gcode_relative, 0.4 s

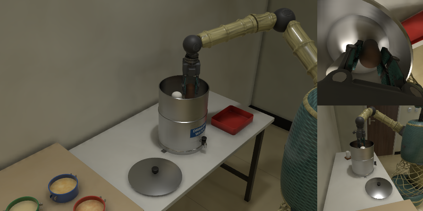R 714 -9 286, -1 -1 -100, -75 -66 1, 46. Camera -130 1209 1093, 56 -65 -52, -76 -65 1

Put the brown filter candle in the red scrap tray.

G91 G1 X-0.1 Y0.8 Z3.4 A0.4 B0.9 C45.6 S36.7
